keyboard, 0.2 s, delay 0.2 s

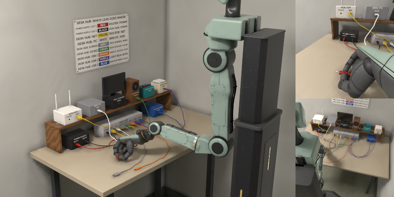R -153 968 1917, -45 83 -33, -67 -7 74, 0, tips 24 42 128, 25 67 131, 8 53 82, -14 48 73. Base. Camera 1760, 0 32 95, 100 0 0

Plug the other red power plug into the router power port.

> thumb 0 -3 2 index 0 2 2 middle 0 0 -2 ring 0 1 -2
